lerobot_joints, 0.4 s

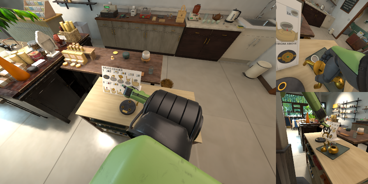R joints -8 33 97 -107 120, 311 -452 156, 3 -2 -100, -51 -86 0, 48, tips 16 13 124, 24 77 125, 6 76 125, -10 42 56. Torso joints 928. Base. Head -58 54. Camera 89 -63 873, 31 -50 -81, -85 -53 0
{"j1.pos": -7.6, "j2.pos": 32.7, "j3.pos": 97.2, "j4.pos": -106.9, "j5.pos": 120.4, "grip.pos": 50, "thumb_x.pos": 15.6, "thumb_y.pos": 13.2, "thumb_z.pos": 124.5, "index_x.pos": 24.1, "index_y.pos": 76.8, "index_z.pos": 125.3, "middle_x.pos": 6.2, "middle_y.pos": 76.3, "middle_z.pos": 125.2, "ring_x.pos": -10.0, "ring_y.pos": 42.4, "ring_z.pos": 55.9, "t1.pos": 927.7, "forward.pos": 0.0, "left.pos": 0.0, "turn_left.pos": 0.0, "pan.pos": -58.0, "tilt.pos": 54.0}

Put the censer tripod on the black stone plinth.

{"j1.pos": 10.8, "j2.pos": 24.9, "j3.pos": 74.9, "j4.pos": -112.5, "j5.pos": 132.5, "grip.pos": 35, "thumb_x.pos": 17.0, "thumb_y.pos": 43.2, "thumb_z.pos": 118.2, "index_x.pos": 22.1, "index_y.pos": 61.7, "index_z.pos": 122.7, "middle_x.pos": 5.9, "middle_y.pos": 62.2, "middle_z.pos": 121.2, "ring_x.pos": -10.0, "ring_y.pos": 42.4, "ring_z.pos": 55.8, "t1.pos": 927.9, "forward.pos": 0.0, "left.pos": 0.0, "turn_left.pos": 0.0, "pan.pos": -57.8, "tilt.pos": 54.0}
